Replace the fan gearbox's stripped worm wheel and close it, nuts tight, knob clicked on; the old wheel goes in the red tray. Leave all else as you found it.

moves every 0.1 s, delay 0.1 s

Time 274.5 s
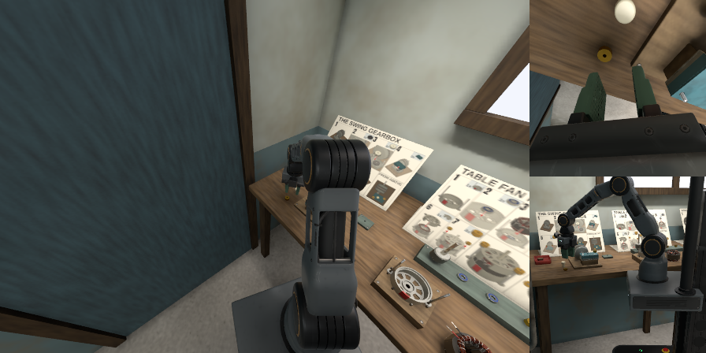C543 R528650383500600500598500481035e529555310

R493523505500483500500
R497514502500493500500
hold
hold
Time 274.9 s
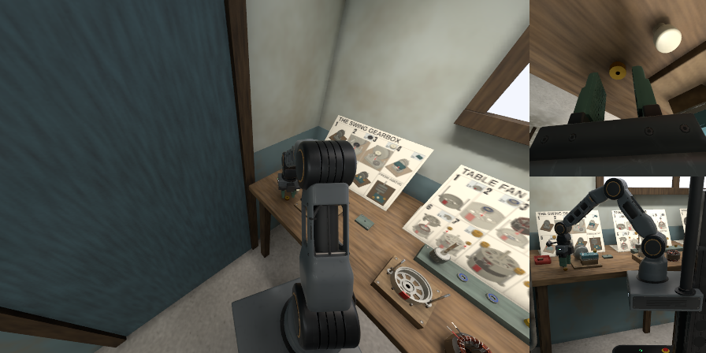C543 R524658385501600500600499505035e528559316

hold
R501507500
R501514500501501500500
R500516500
R500513500
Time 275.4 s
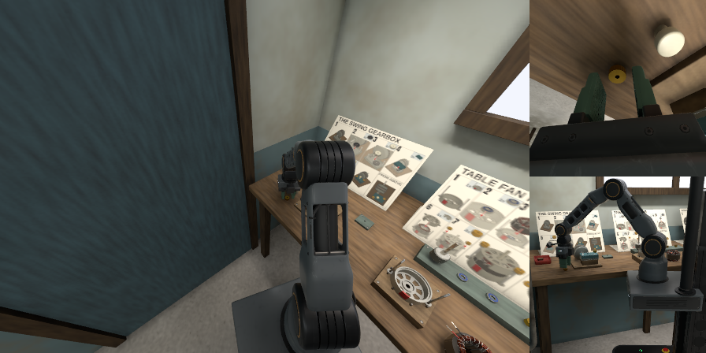C543 R525661385501600501600499504035e528560317

R500508500
hold
hold
R500499500500500500465
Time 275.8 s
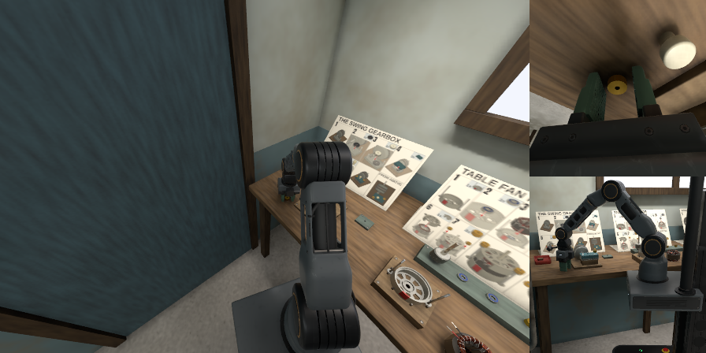C543 R525665385501600501600499504035e527562319

hold
hold
hold
hold
hold
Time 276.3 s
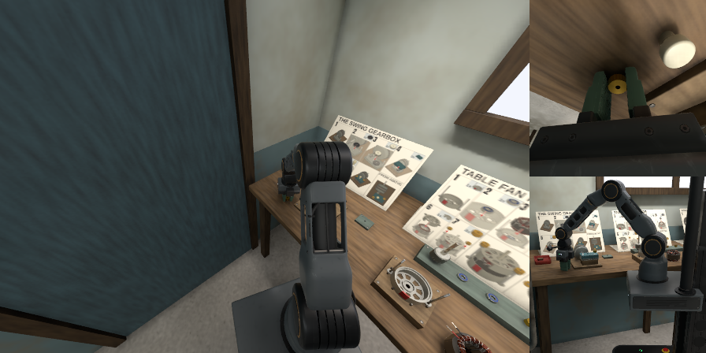C543 R525664385501600501600499504021e527561319

hold
hold
R501489499500496500500
R503477498500489500500
R507470494500474500500
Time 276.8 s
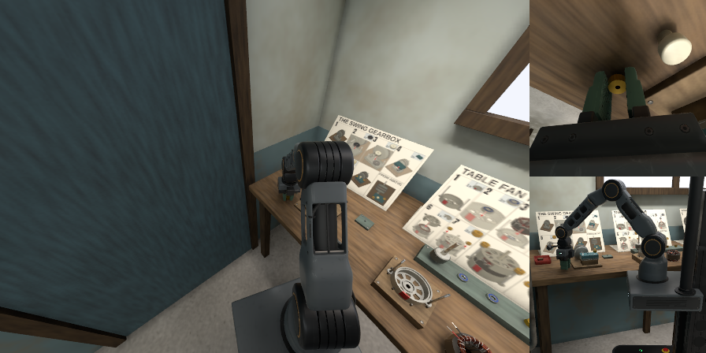C543 R525661385501600501600499509020e528561318

R511470490499458500500
R514473488499450500500
R514478488499449500500
R514481489500449500500
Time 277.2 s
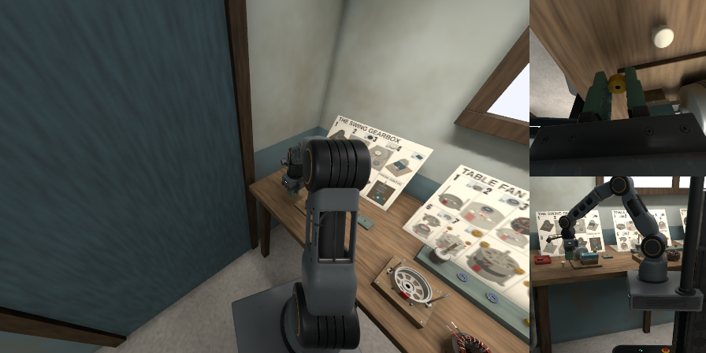C543 R530649381500600501577499564020e529555310

R514483489500449500500
R514485488500449500500
R513486488500448500500
R514488488499448500500
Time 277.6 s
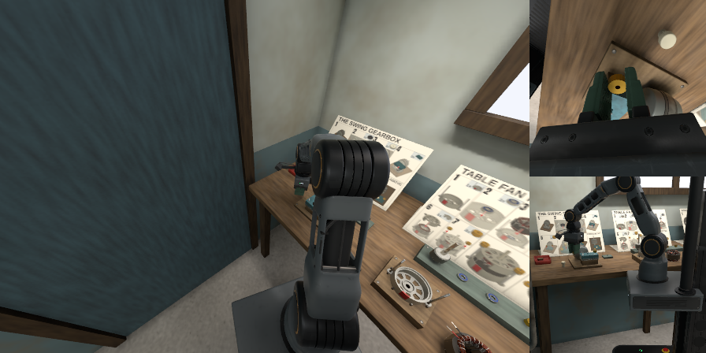C543 R536643376500600501513499599020e531551303

R514489489499448499500
R514491489500448499500
R513494489500450500500
R512500490500458500500
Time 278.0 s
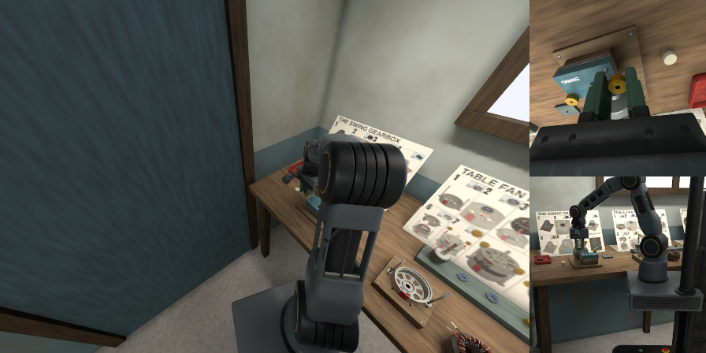C543 R542638371501600501440500580020e533548297

R509505493500468500500
R505504496500481500500
hold
hold
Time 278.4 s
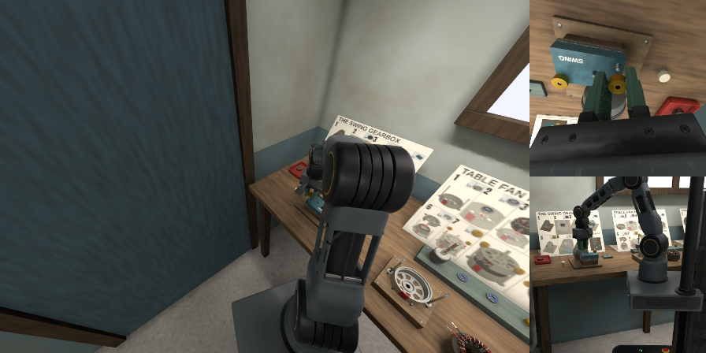C543 R545639368500600500414500551020e534548295

hold
R499507500
R500513500
R500513501
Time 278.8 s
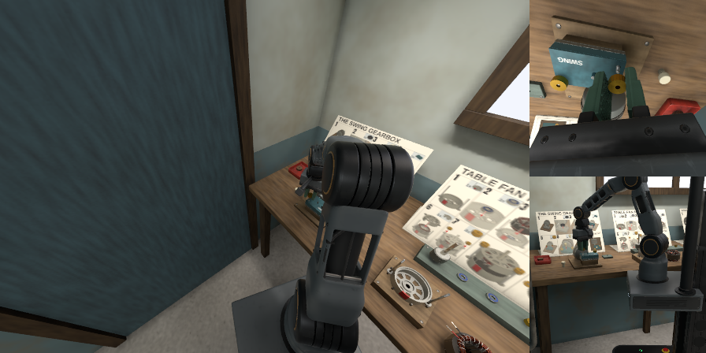C543 R545641368500600500414500551020e534548296

R500510501
R500510500
R500509500500504500500
R500505500500523500500
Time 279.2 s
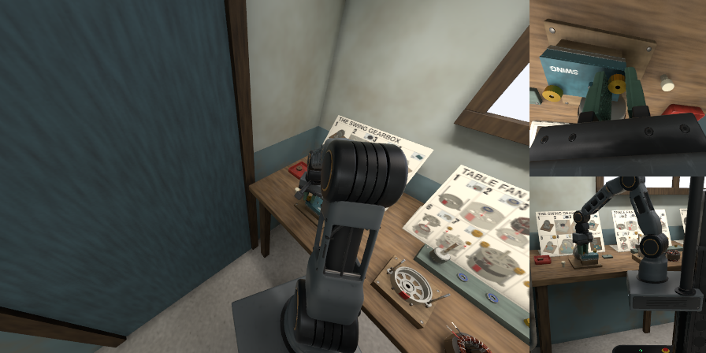C543 R545646368500600500414500552020e534549299

R500503500500544500500
R500503500500555500500
R500503500500557500500
R500503500500557500500
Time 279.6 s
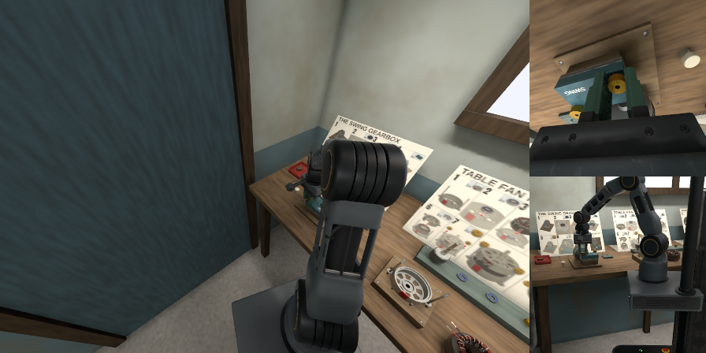C543 R545646368500600501461500592019e534549299

R500503500500557500500
R500503500500557500500
R500503500500558500500
R500503500500557500500
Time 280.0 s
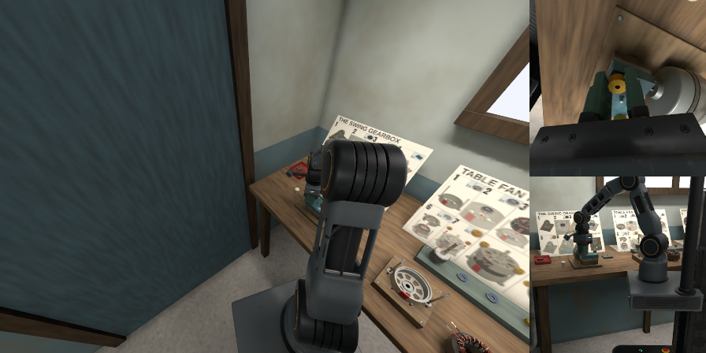C543 R545646368500600501532499595019e534549299

R500503500500557500500
R500503500500557500500
R500503501500557500500
R500503501500558500500
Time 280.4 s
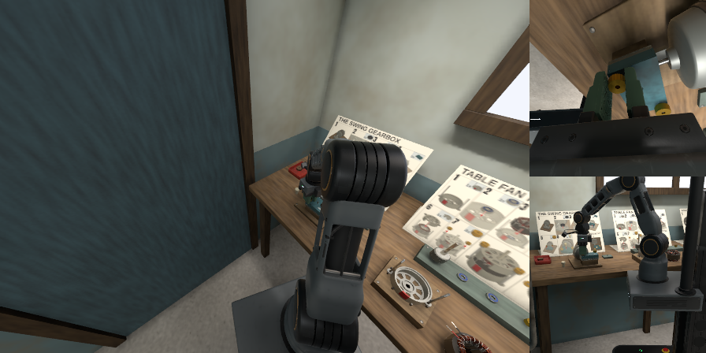C543 R545646368500600500595499531019e534549299

R500503501500558500500
R500503501501557500500
R500503501501557500500
R500503501500557500500
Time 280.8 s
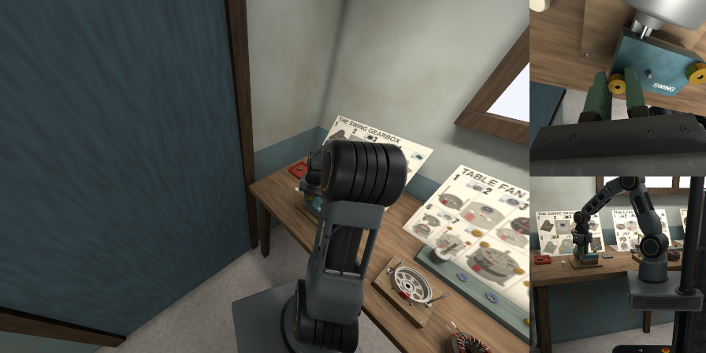C543 R545646368501600501587500450019e534549299

R500503501500558500500
R500503500500557500500
R500503500500557500500
R500503500501558500500
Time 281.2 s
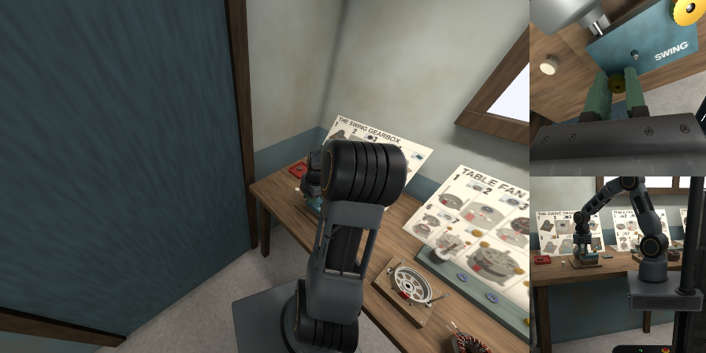C543 R545646368501600500522500402019e534549299

R500503500501558500500
R500502500500557500500
R500502500500557500500
R500502500500557500500
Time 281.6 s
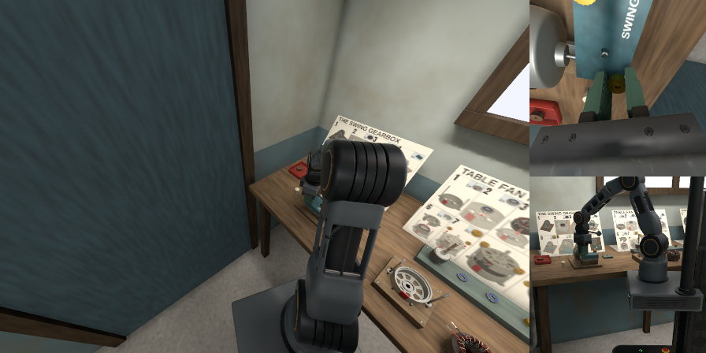C543 R545646368501600501442501419019e534549299

R500503500500553500510
R500503500500534500500
R500503500500514500500
R500501500
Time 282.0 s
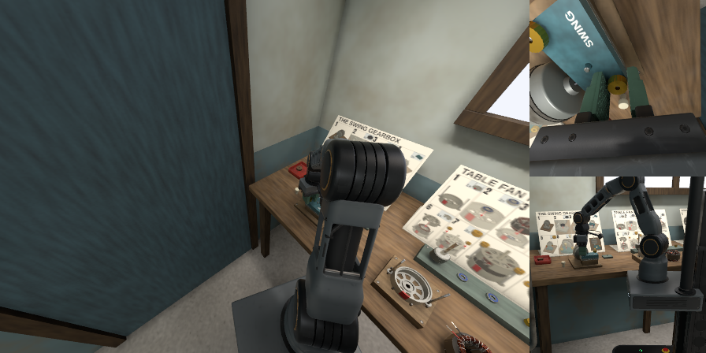C543 R545647368501600500406501466029e534549299

R500499500500496500500
R500499500500476500500
R500500500500456500500
R500500500500446500500
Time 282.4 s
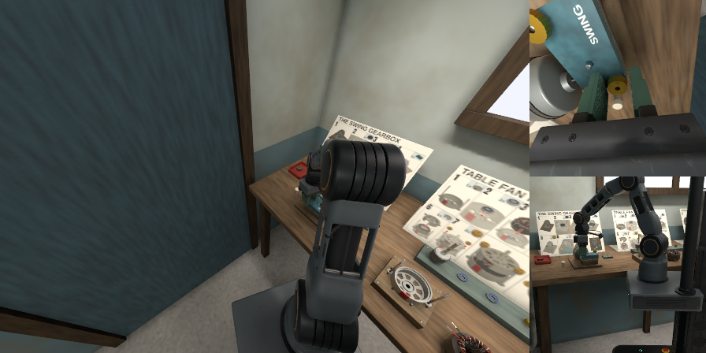C543 R545647368501600500415501447029e534549299

R500500500500444500500
R500500500500443500500
R500500500500443500500
R500500500500444500500
